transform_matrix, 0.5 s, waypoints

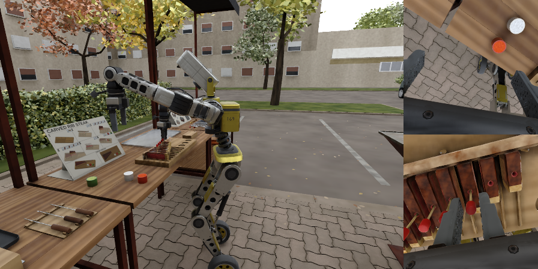R 351 -89 118, 5 -1 -100, -33 -94 0, 22. L 464 419 322, 0 0 -100, 0 -100 0, 110. Base. Camera 152 1340 518, -4 -97 -26, -100 4 -1
right matrix: 0.941 -0.335 0.049 0.351 -0.334 -0.942 -0.014 -0.089 0.051 -0.003 -0.999 0.118; gripper: 0.022
left matrix: 1.000 0.002 0.000 0.464 0.002 -1.000 0.000 0.419 0.000 0.000 -1.000 0.322; gripper: 0.110
base: 0.000 0.000 0.000

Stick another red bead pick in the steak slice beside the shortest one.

right matrix: 0.941 -0.335 0.048 0.351 -0.334 -0.942 -0.014 -0.094 0.050 -0.003 -0.999 0.148
